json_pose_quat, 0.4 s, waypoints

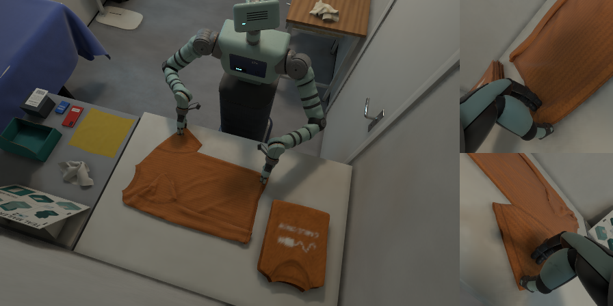R 417 -261 17, 0 0 -100, 100 0 0, 32, tips 13 17 104, 17 62 105, 3 62 105. L 545 232 17, 0 0 -100, -100 0 0, 32, tips 13 -17 105, 17 -62 105, 4 -62 105. Base. Camera 1042 201 1315, -40 -12 -91, -31 95 1
{"right": {"position": [0.417, -0.261, 0.017], "rotation": [0.001, -0.707, -0.707, 0.001], "gripper": 0.032, "thumb": [0.013, 0.017, 0.104], "index": [0.017, 0.062, 0.105], "middle": [0.003, 0.062, 0.105]}, "left": {"position": [0.545, 0.232, 0.017], "rotation": [0.001, -0.708, 0.706, -0.001], "gripper": 0.032, "thumb": [0.013, -0.017, 0.105], "index": [0.017, -0.062, 0.105], "middle": [0.004, -0.062, 0.105]}, "base": [0.000, 0.000, 0.000]}

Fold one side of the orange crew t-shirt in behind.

{"right": {"position": [0.417, -0.261, 0.013], "rotation": [0.001, -0.707, -0.707, 0.000], "thumb": [0.013, 0.018, 0.104], "index": [0.017, 0.061, 0.105], "middle": [0.003, 0.061, 0.105]}, "left": {"position": [0.545, 0.233, 0.011], "index": [0.017, -0.061, 0.105]}}
